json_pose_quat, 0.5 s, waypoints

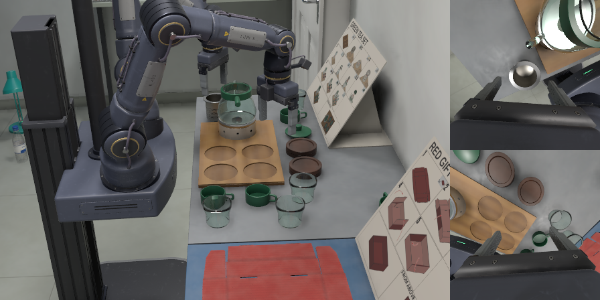R 457 -150 166, 0 0 -100, 55 -84 0, 103. L 308 251 114, 0 0 -100, -57 -82 0, 100. Base. Camera 264 -1587 871, 3 88 -48, 100 -6 -3
{"right": {"position": [0.457, -0.150, 0.166], "rotation": [0.000, 0.958, 0.287, 0.000], "gripper": 0.103}, "left": {"position": [0.308, 0.251, 0.114], "rotation": [0.000, -0.954, 0.301, -0.002], "gripper": 0.100}, "base": [0.000, 0.000, 0.000]}

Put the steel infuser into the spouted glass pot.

{"right": {"position": [0.461, -0.160, 0.154], "rotation": [0.002, 0.966, 0.258, -0.001]}}
